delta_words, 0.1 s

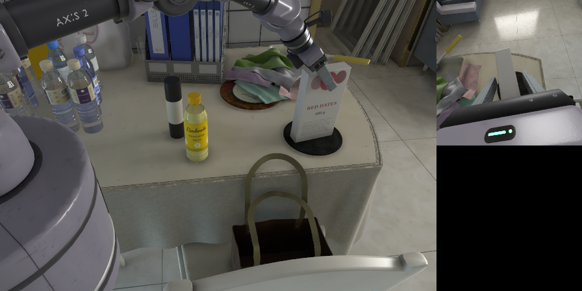R 292 469 812, 60 78 19, 30 0 -95, 66. Camera 1450, 0 66 75, 100 0 0

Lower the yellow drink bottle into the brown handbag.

R left 13 up 19 near 4
